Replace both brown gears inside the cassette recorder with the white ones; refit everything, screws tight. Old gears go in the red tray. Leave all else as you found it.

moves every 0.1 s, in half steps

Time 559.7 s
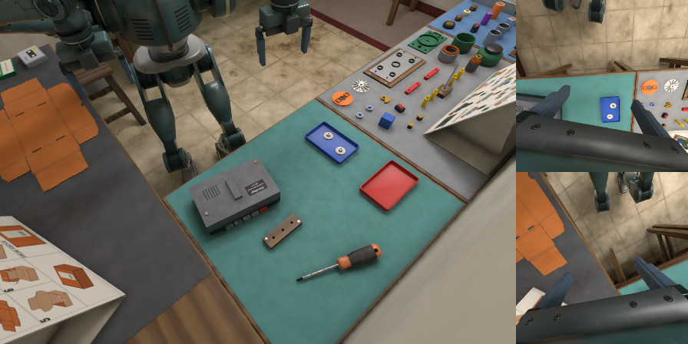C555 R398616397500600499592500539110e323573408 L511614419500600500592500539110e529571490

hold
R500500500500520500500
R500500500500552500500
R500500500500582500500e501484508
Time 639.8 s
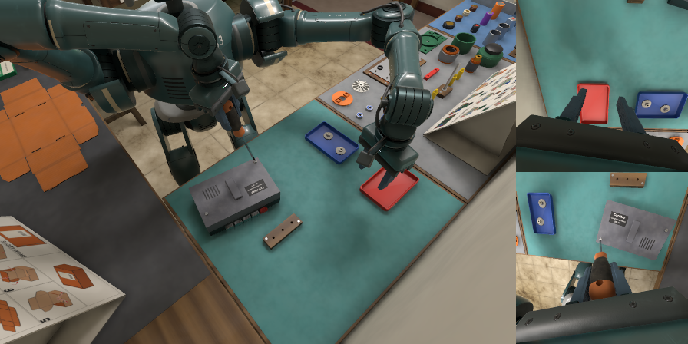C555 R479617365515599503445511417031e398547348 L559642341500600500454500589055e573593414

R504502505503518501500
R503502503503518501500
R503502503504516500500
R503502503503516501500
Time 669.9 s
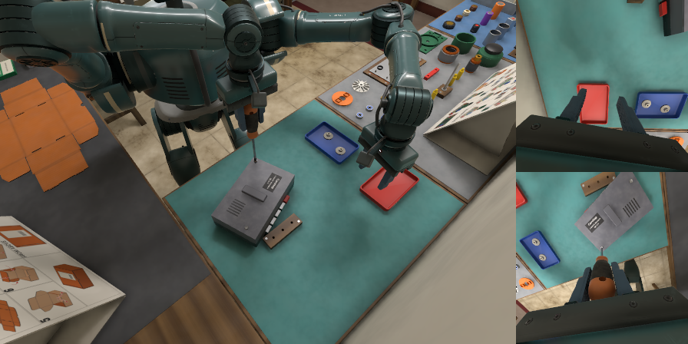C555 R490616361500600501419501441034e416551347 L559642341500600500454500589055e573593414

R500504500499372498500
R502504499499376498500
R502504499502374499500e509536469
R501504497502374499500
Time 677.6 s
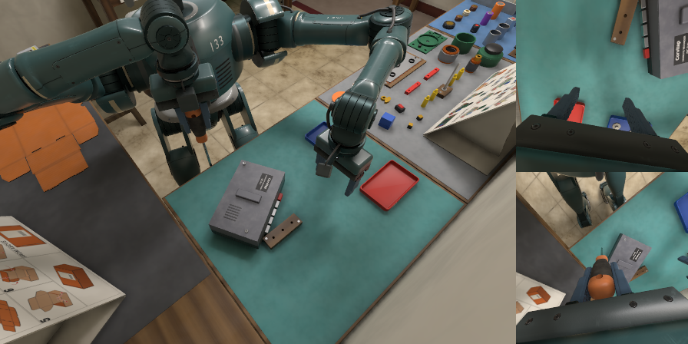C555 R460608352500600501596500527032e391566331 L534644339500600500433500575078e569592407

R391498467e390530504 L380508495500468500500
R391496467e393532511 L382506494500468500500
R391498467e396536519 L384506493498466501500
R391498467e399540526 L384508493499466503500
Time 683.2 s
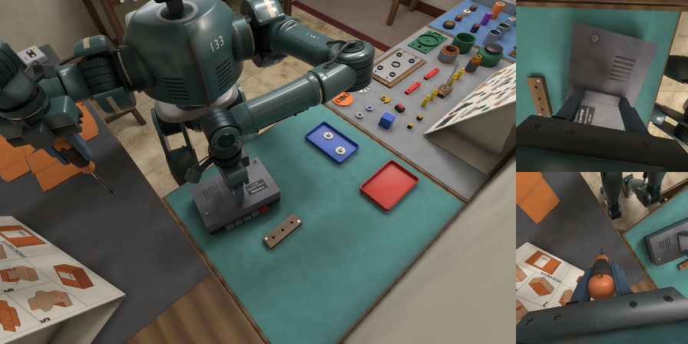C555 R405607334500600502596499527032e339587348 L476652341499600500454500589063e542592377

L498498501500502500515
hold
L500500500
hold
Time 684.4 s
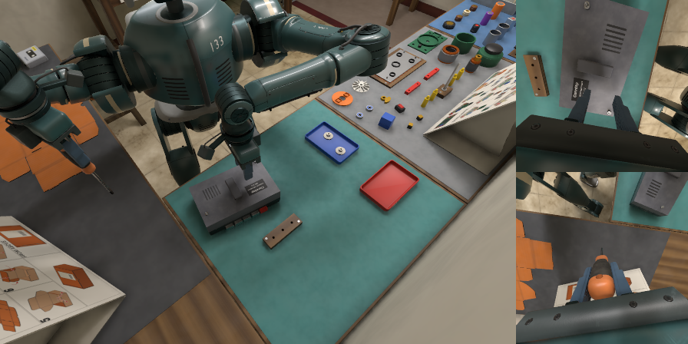C555 R405607334501600500581500441032e338586349 L484646353499600500454500589036e551588384

R500498500498616501500 L545500566
R500500500498608501500 L532500545502500499500
R499500498498570501500 L517500523
R500500500500528500500
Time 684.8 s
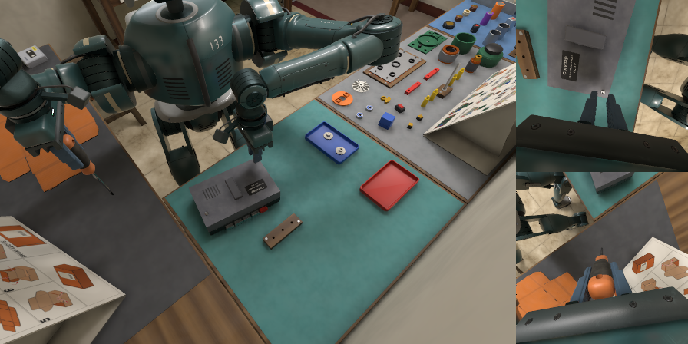C555 R405607334501600499532499405032e338585350 L490646362499600500454500589018e559588392

hold
hold
L498514501
L498526501
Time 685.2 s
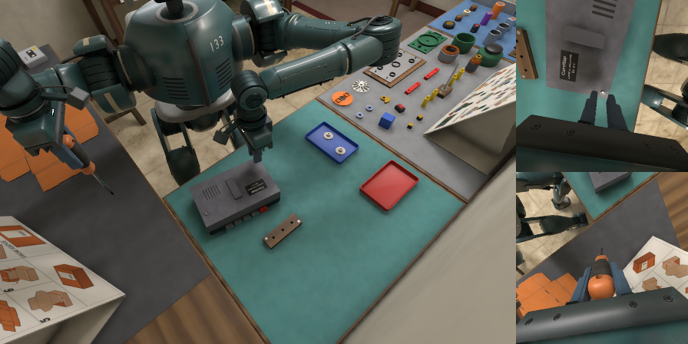C555 R405607334501600499532499405032e338585350 L490648362499600501454499589018e558588392

L498530501
L500524500
L499514498
hold
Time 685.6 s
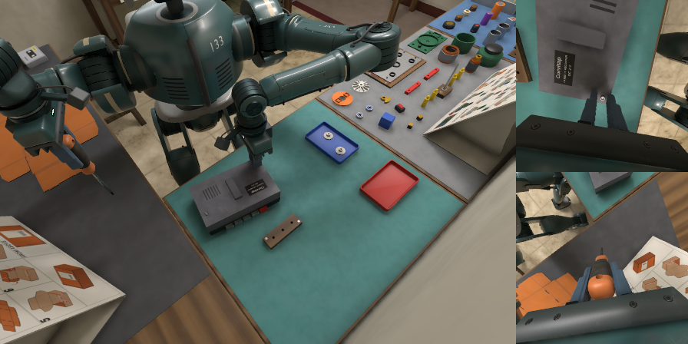C555 R405607334501600499532499405032e338585350 L490652362499600501454499589018e559591391

hold
L500500500500500500482
hold
hold
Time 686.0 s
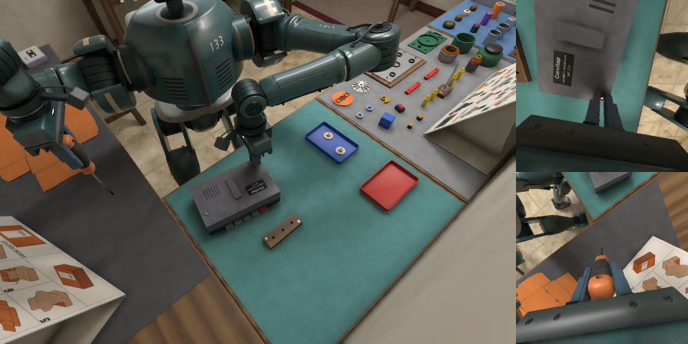C555 R405607334501600499532499405032e338585350 L490652362499600501454499589008e558591391

hold
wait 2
L502496499
L502494499
L500492500
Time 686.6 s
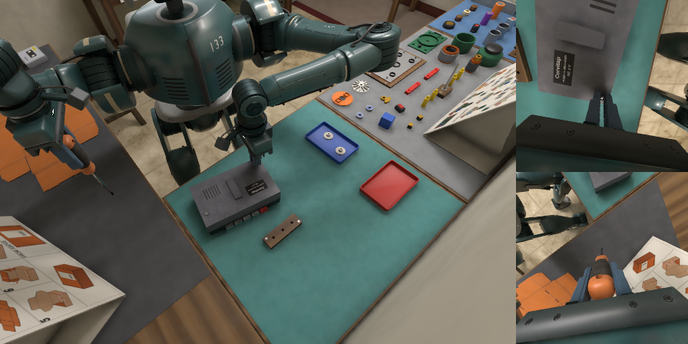C555 R405607334501600499532499405032e338585350 L490652362499600501454499589008e559591391

L498492501
L500488500
L500484500
hold
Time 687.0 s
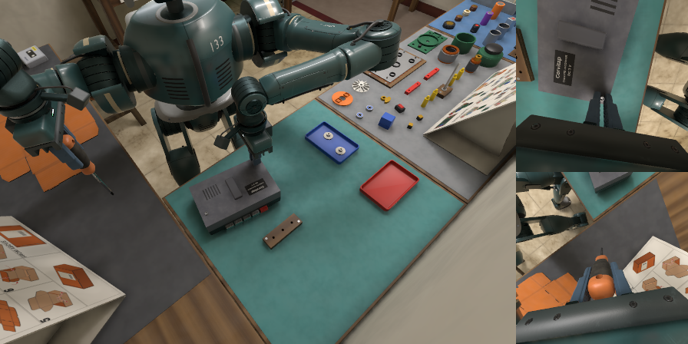C555 R405607334501600499532499405032e338585350 L490650362499600501454499589008e558590391

hold
hold
L501502502
L501508502
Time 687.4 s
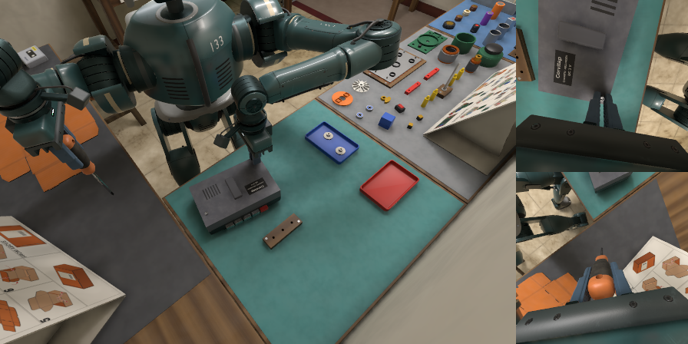C555 R405607334501600499532499405032e338585350 L490650362499600500454499589008e558590391

L500512500
L500510500
L497506499
hold
hold
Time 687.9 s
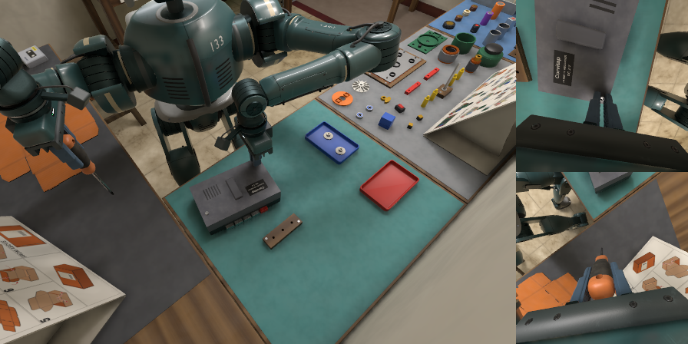C555 R405607334501600499532499405032e338585350 L490652362500600501454499589008e559591391

L499500498500500500510
hold
hold
hold
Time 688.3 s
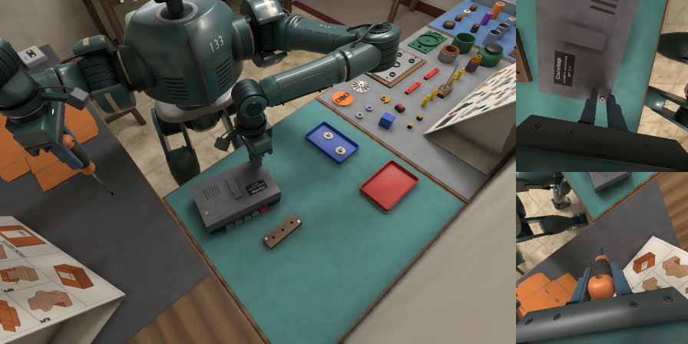C555 R405607334501600499532499405032e338585350 L490652362500600501454499589018e558591391

hold
hold
R500498500499548498500e497494508 L504482500
R500498500497594499500 L514464497
R500498500498616501500 L536464488
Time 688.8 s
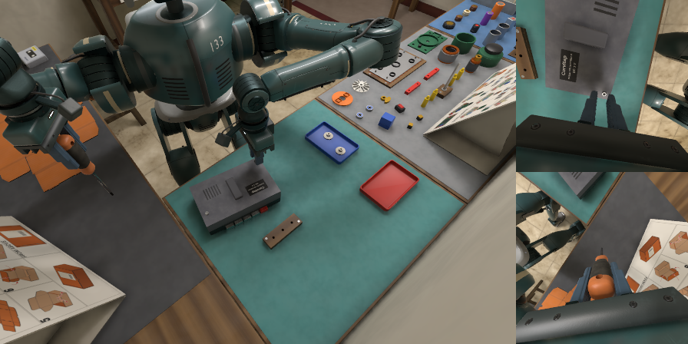C555 R404606334501600498490498400032e337584351 L492648361500600500454499589018e559590392

R500500500500616500500e498490507 L562478478
R499500498500618500500 L585488472
R500498500498616501500 L599490467
R500500500498616501500e500488506 L607492466e535508553
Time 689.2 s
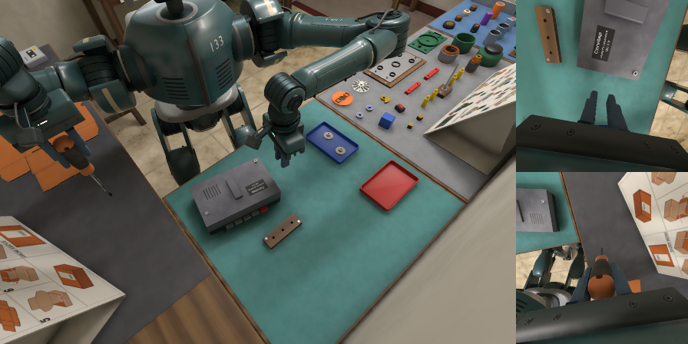C555 R404607334499600498419498441032e337582352 L510645355499600501454499589018e567591402

R500500500498616501500 L607494466e526506546
R498500501500618500500 L607494466e522506541
R500500500500614500500 L604494464
R500498500498600501500 L606492464
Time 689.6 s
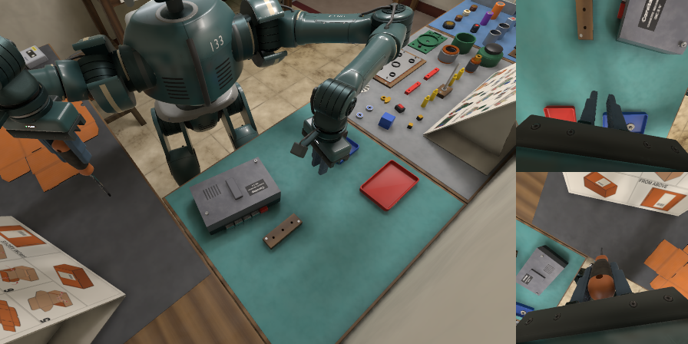C555 R404607334498600498402498519032e337580353 L532644348499600501454499589018e572593411

R505498502498580501500 L606494464
R523500509500548500500 L604494464
R546502514500520500500e525464493 L599494467
R575502523500506500500e546444485 L580494474
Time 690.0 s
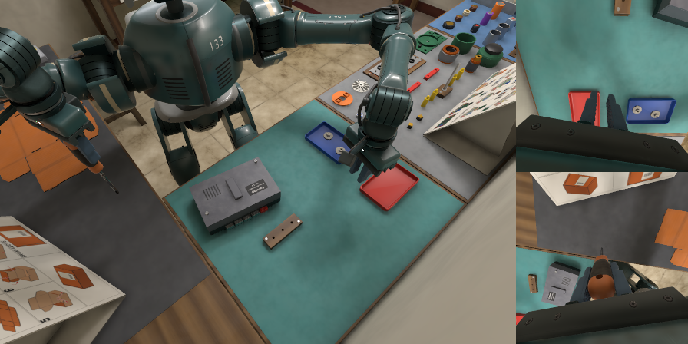C555 R411607336497600498412499547032e340576353 L553642342499600501454499589018e573594413

R594502528e564434478 L557496482
R604502531499502498500e578432474 L528498489
R606502532499504498500e586436478 L509500496
R606502532e591440480
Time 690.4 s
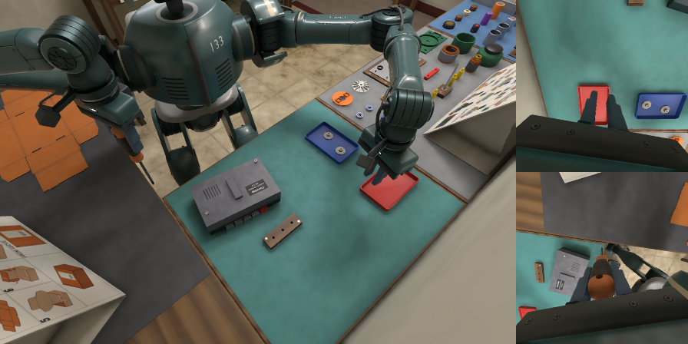C555 R432608343498600498413499549032e356562348 L559642340500600501454499589018e573594413

R606502532501502497500e597448484
R606504532501504497500
R606504532
R606502532499502498500
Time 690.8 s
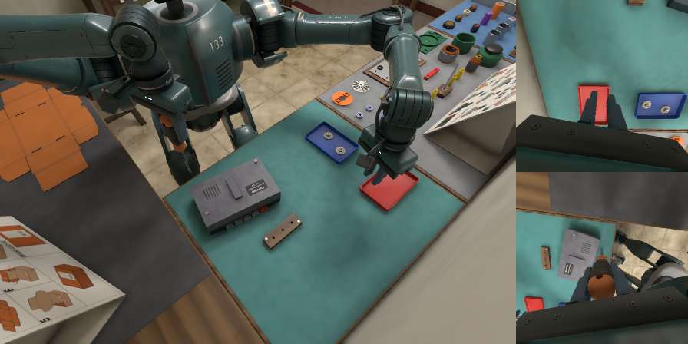C555 R454608349498600498414499551032e377552346 L559642340500600501454499589018e573595413

R605502533499502498500
R605502533499504498500
R606502532
R604502531499502498500
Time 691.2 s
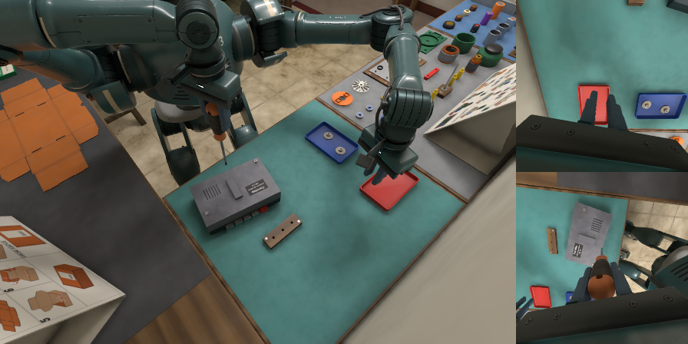C555 R476609356498600497415500553032e399548347 L559642340500600500454499589018e573594413

R599502530501504497500
R580502523
R556500517
R526500507
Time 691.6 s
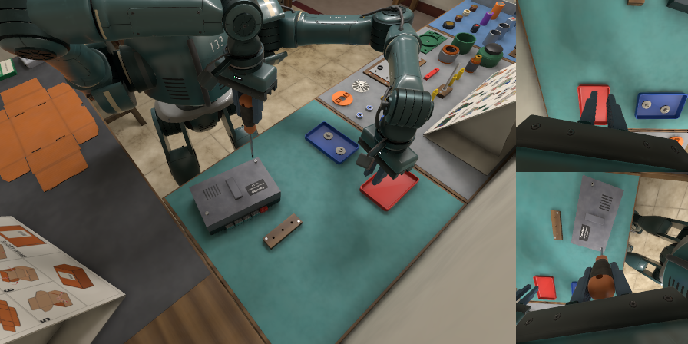C555 R491610361499600498416501555032e415548350 L559642340500600500454499589018e573594413

hold
hold
hold
R501508504498502501500
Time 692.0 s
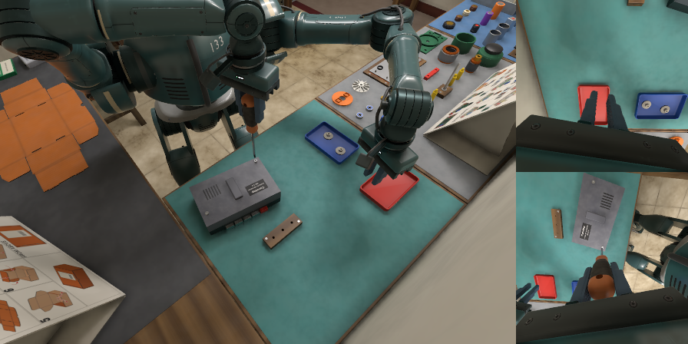C555 R491610361500600498416501555032e416548350 L559642340500600500454499589018e573594413

R502516506498504501500
R502520506
R501520502
R500516500
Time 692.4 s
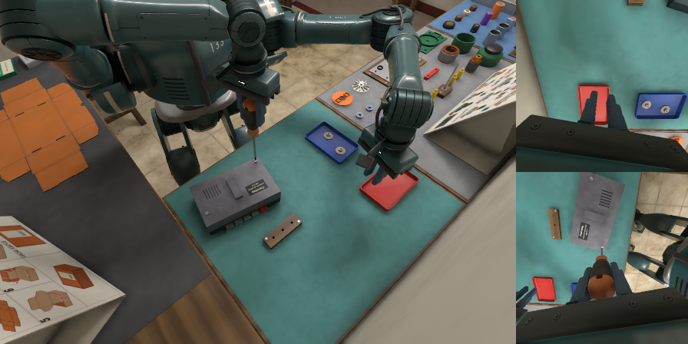C555 R491614362499600497417501556032e417549351 L559642340500600500454499589018e573594413

R500512500
R500512500
R499512498
R499508498
hold
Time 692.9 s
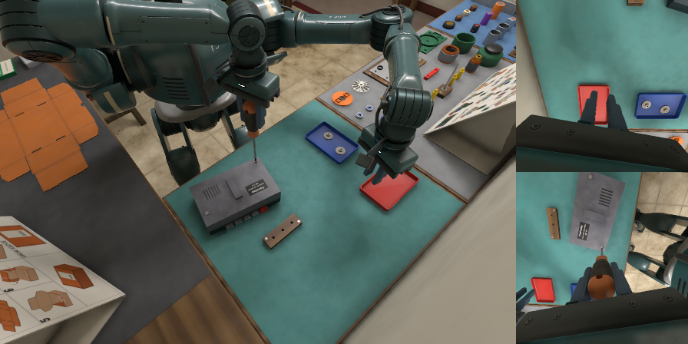C555 R491615362499600498417501556032e418549350 L559642340500600500454500589018e573594413

hold
R499498498
R499490498500502500500
R499488498500510500500
R500494500498518501500
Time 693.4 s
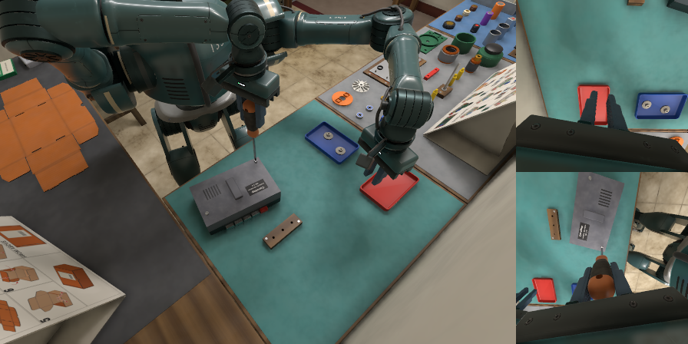C555 R491614362499600498419501558032e417549350 L559642340500600501454499589018e573595413

R500508500498516501500
R500516500500500500500e503498503
R500512500502466499500
R498506501500432500500
